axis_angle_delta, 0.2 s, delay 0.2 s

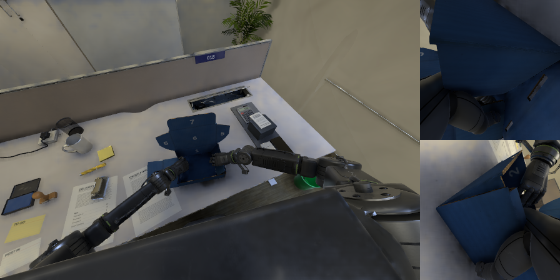R 421 -136 758, 44 3 -90, 1 100 3, 33, tips 11 20 103, 18 65 105, 2 66 104, -11 63 102, -23 58 91. L 452 60 764, 68 10 -73, -14 99 1, 0, tips 11 -33 103, 18 -43 106, 4 -42 103, -11 -41 102, -23 -42 91. Base. Camera 114 -16 1459, 54 -13 -83, -23 -97 0

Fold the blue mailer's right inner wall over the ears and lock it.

right position: 0.1 -0.6 -0.1; rotation: 0.58 0.81 0.09 15.0; gripper: 1.7; thumb: 0.5 2.8 -1.0; index: 0.0 -1.9 -0.4; middle: 0.2 -1.3 -0.2; ring: 0.0 -0.4 0.0; little: 0.0 0.0 0.0
left position: 0.3 0.4 -0.6; rotation: -0.03 -0.98 -0.17 2.2; thumb: 0.5 -3.0 -1.6; index: -0.3 2.0 -1.0; middle: 0.0 0.5 -0.3; ring: 0.1 0.4 -0.2; little: 0.0 0.0 0.0
base: 0.0 0.0 0.0
